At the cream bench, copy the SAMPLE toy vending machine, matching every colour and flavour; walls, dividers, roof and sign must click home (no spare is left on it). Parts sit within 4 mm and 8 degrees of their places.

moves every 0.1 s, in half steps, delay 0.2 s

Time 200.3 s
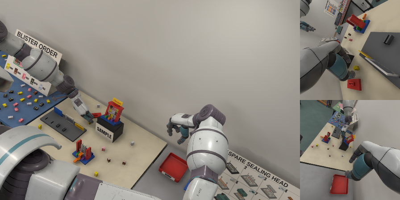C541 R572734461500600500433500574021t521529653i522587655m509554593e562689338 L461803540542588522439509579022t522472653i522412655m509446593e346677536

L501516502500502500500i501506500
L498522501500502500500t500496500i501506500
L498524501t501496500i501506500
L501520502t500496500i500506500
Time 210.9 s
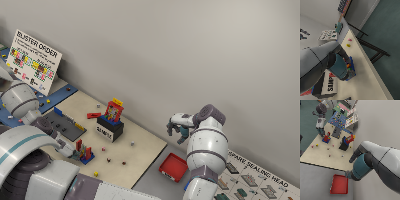C541 R572734461500600500433500574021t521529653i522587655m509554593e562689338 L452805473530588537415508552019t521469653i522413655m508445593e336704532

L520460458493526507500
L531470443490540510500
L541484436489548512500
L546498433488552515500
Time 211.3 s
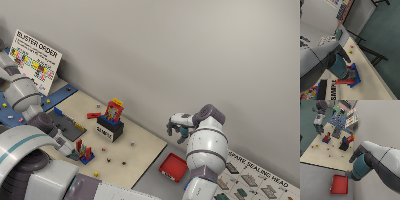C541 R572734461500600500433500574021t521529653i522587655m509554593e562689338 L455797464534590528425508566019t521469653i523414655m508445593e347691535

L549504437488552515500
L555506456491548516500
L560506471493546514500
L574504496493544514500
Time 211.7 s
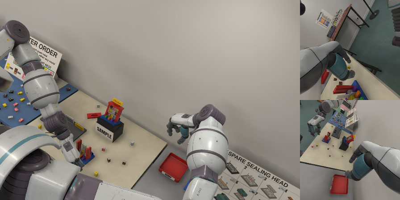C541 R572734461500600500433500574021t521529653i522587655m509554593e562689338 L466797451532594509453507588019t521469653i523414655m508445593e381672533

L589504521494542516500e670412416
L605502545496540515500e644444417
L613504556497540514500e609492433
L613504563500540514500e580534453
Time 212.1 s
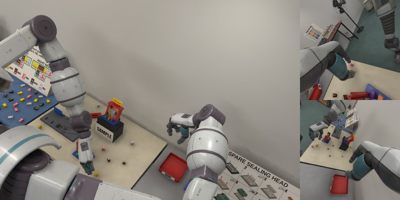C541 R572734461500600500433500574021t521529653i522587655m509554593e562690338 L483798453523597496482508598019t521469653i523414655m508445593e414656519

L610506563502540513500e564570466
L609508561503538512500e556594469
L607508558503536512500e556606462
L589512546504528509500e551602458
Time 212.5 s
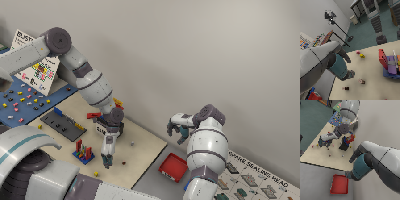C541 R572734461500600500433500574021t521529653i522587655m509554593e562689338 L506799466512599491510508599019t521469653i523414655m508445593e429669511

L567516532504520507500e542586459
L542514520504514502500e527558469
L519514507e512536485
L504510502e500520500
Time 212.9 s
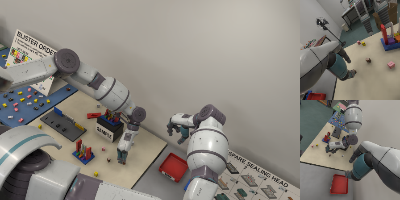C541 R572734461500600500433500574021t521529653i522587655m509554593e562689338 L520802474505599490527508596019t521469653i523414655m508445593e438687503

Le493512504
L500502500
L502502499500500500500
hold
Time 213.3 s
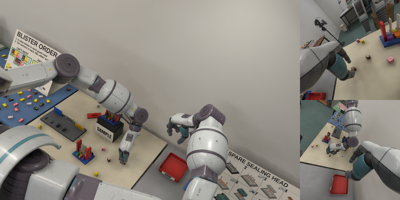C541 R572734461500600500433500574021t521529653i522587655m509554593e562689338 L520803474505599491527507596019t521469653i523414655m508445593e437690503

hold
hold
hold
Li500501500
L499502498500496500500t500496500i500505500e493506507
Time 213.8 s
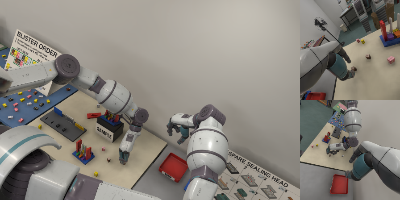C541 R572734461500600500433500574021t521529653i522587655m509554593e562689338 L520803474505599491527507596019t521469653i523414655m508445593e437690502

L499506496500494500500t500495500i500506500e488514511
L498516497500494500500t500495500i501506500e488522511
L499520498500494500500t500496500i501506500e490524507
L500522500t500496500i501506500e492526503
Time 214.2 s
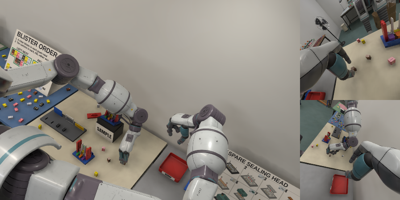C541 R572734461500600500433500574021t521529653i522587655m509554593e562689338 L520804474505599491525507597013t521466653i523419655m508445593e435693504

L502518499t500496500i501506500e493526500
L501512497t500496500i501506500e493522500
L500504500t500496500i501506500e492514503
Lt500496500i500506500e494508502
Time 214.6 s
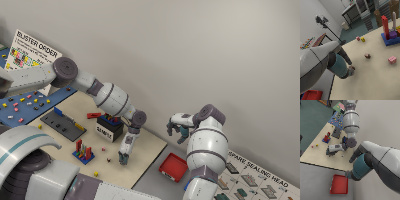C541 R572734461500600500433500574021t521529653i522587655m509554593e562690338 L520808473505599491522507597005t521461653i524426655m508445593e434698504

Lt500498500
Lt500497499i500504498
L500502500t501494498i501506497m500501496
hold
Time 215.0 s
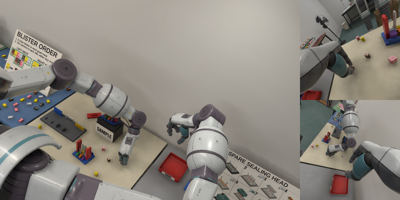C541 R572734461500600500433500574021t521529653i522587655m509554593e562689338 L520808474505599491523507597001t521459654i524430656m508445593e433699504

Lt501492498i501507498m500500496
L500498500m500500496
L493488500m500500496e486498512
L481474501500502500500e471496525
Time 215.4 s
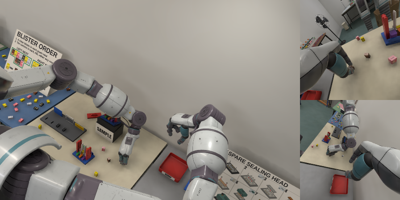C541 R572734461500600500433500574021t521529653i522587655m509554593e562689338 L520809474505600491522507597000t521458653i524430655m508446588e433699504

L465450502500506500500m500500496e453490541
L452428504500510500500e444468550
L440410504500512500500e442442554
L433400504498512501500m500499498e442426549
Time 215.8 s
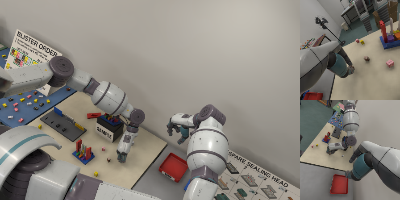C541 R572734461500600500433500574021t521529653i522587655m509554593e562690337 L515801474505600492525507597000t521458653i524430655m508446583e424696512

L428400505497512502500e441424545
L427408503497512502500
L418432505497514502500
L411460507499516503500
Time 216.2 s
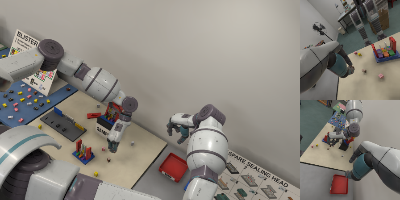C541 R572734461500600501433500574021t521529653i522587655m509554593e562689337 L501780475505600492533506594000t521458653i524430655m508445581e411680522

L402498509499518503500
L399524508497520502500
L410540506497518502500
L430540507499514503500
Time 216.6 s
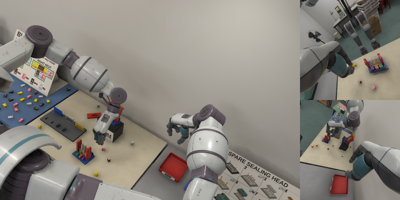C541 R572734461500600501433500574021t521529653i522587655m509554593e562690337 L482775476504600491544506589000t521458653i524430655m508445581e397675529

L456530503499508503500
L479520502
L494512499
hold
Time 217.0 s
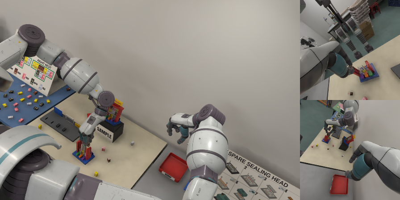C541 R572734461500600500433500574021t521529653i522587655m509554593e562690337 L469782477503599490551507585000t521458653i524430655m508445581e392678531

L500502500
hold
hold
hold
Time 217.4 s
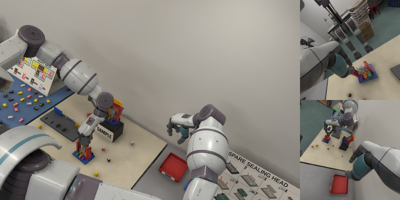C541 R572734461500600500433500574021t521529653i522587655m509554593e562689338 L469783477503599490551507585000t521458653i524430655m508445581e392678531

hold
L500500500
hold
L498502501
L498506501500498500500
L500512500
L500520500
L500528500
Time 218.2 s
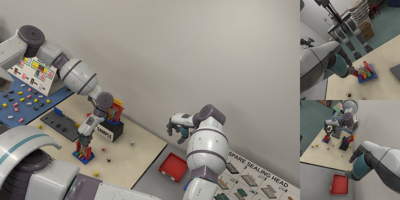C541 R572734461500600500433500574021t521529653i522587655m509554593e562689338 L468784477503599490551507586000t521458653i524430655m508445581e392679531

L500534500
L500538500e511516495
L500540500
L498536501
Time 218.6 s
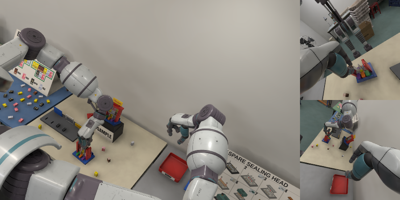C541 R572734461500600500433500574021t521529653i522587655m509554593e562689338 L468790477503599490551507586000t521458653i524430655m508445581e393683530

L500532500
L500520500
L500512500
hold
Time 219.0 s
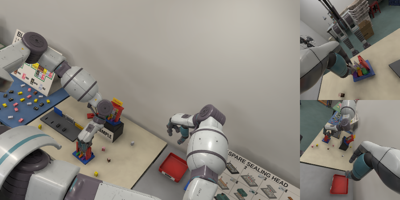C541 R572734461500600500433500574021t521529653i522587655m509554593e562689338 L468797477502599490551507586000t521458653i524430655m508445581e395687529

hold
hold
Lt500497499i500504499
Lt500499500i500501500
Lt500501500i500499500
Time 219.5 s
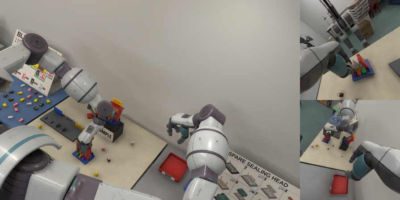C541 R572734461500600500433500574021t521529653i522587655m509554593e562689338 L468798477503599490551507586000t521458653i524430655m508445581e395687529

hold
Lt500501500i500499500
Lt500501500i500499500
Lt500505500i499494500m500500501
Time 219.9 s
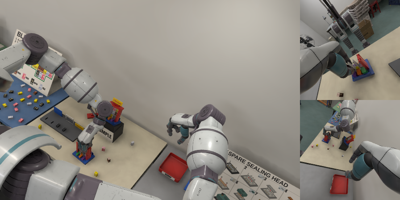C541 R572734461500600500433500574021t521529653i522587655m509554593e562689338 L468798477503599490551507586003t521460653i524429655m508445581e395687529

Lt501508500i499490499m500501506
Lt501509500i499489500m500500505
Lt500505500m500499505
Lt500501500m500499504
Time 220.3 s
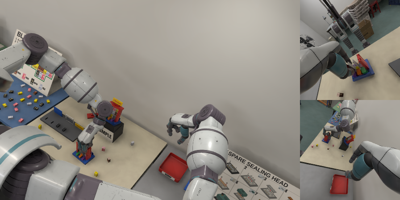C541 R572734461500600500433500574021t521529653i522587655m509554593e562689338 L468798477503599490551507586012t521465653i524422655m508445584e395687529

Lt500499500m500500503
L500496500m500500503
L500488500m500500502
L500470500m500500502
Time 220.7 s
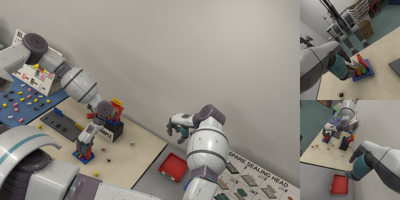C541 R572734461500600500433500574021t521529653i522587655m509554593e562689338 L468798477503599490551507586017t522468653i523416655m509445589e395687529

L500450500m500500502
L497430502500498500500m500501502
L493418507500496500500
L483418521501486502500
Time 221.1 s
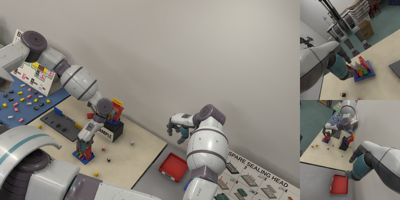C541 R572734461500600500433500574021t521529653i522587655m509554593e562689338 L468790477503599490551507586017t522468653i523416655m509445592e392681530

L470424542501476502500
L455434562501464502500e399452522
L440446579501452502500e375456519
L432452589501446502500e360462515
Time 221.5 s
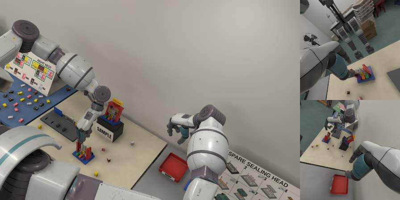C541 R572734461500600501433499574021t521529653i522587655m509554593e562689337 L464773483504600492539506592016t522468653i523416655m509446593e377670534

L430452593501444502500e356466506
L429454592501444502500e360472496
L432450592501444502500e364472488
L434452591501444502500e371476481
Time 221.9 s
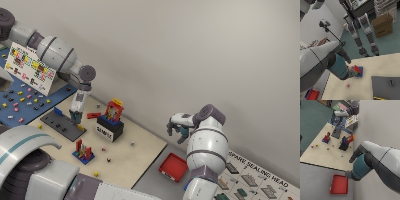C541 R572734461500600500433500574021t521529653i522587655m509554593e562689337 L449763502505600495500505600016t522468653i523416655m509446593e348662535

L431456590501444504500e379480475
L433450594502444503500e387478468
L433452594502444503500e394482465
L432454592501444504500e400486464
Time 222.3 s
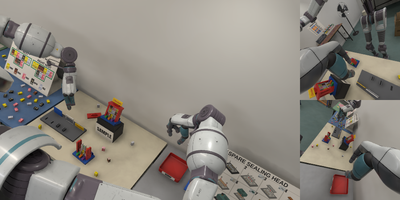C541 R572734461500600501433499574021t521529653i522587655m509554593e562689337 L435752522504600498460503592016t522468653i523416655m509446593e322658530

L432454592499444503500e404502461
L433452594499444503500e408514461
L433450594502444503500
L436460587501448504500
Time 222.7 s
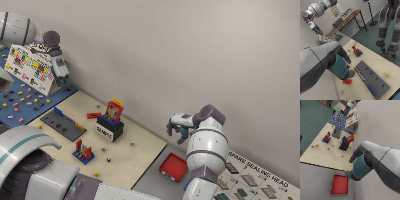C541 R572734461500600501433500574021t521529653i522587655m509554593e562689337 L420742542503600499426502568016t522468653i523416655m509446593e301657522

L446464578501454502500
L459478561501464502500
L473494538501476502500
L486502522501488502500e489512495
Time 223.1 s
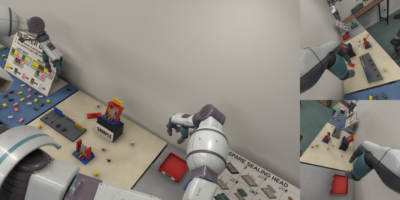C541 R572734461500600501433500574021t521529653i522587655m509554593e562689337 L407734559501600500407501536016t522468653i523416655m509446593e290658515

L494506509501496502500e494514499
Le497508499
hold
hold
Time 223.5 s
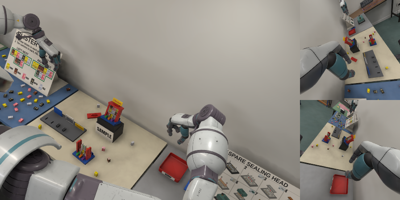C541 R572734461500600500433500574021t521529653i522587655m509554593e562690338 L404734563500600500404500529016t522468653i523416655m509446593e288661515

hold
hold
L503500501
L507498500501500497500
